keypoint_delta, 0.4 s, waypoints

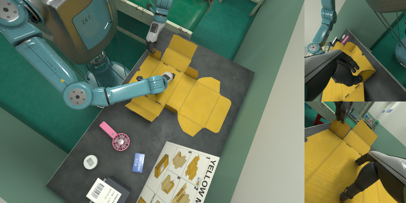R 89 764 358, 1 100 1, 65 -1 76, 96, tips 15 -12 123, 21 106 124, 4 106 126. L 35 699 544, 15 99 -8, 48 0 88, 20, tips 15 -29 124, 21 -64 126, 4 -64 126. Base. Camera 1581, 4 94 33, 100 -4 0

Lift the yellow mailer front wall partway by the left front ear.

R499514500504501504498501497t500500501i500500500m500500500 L503521498494500488508500513t500493501i500509500m500509500 B500500500
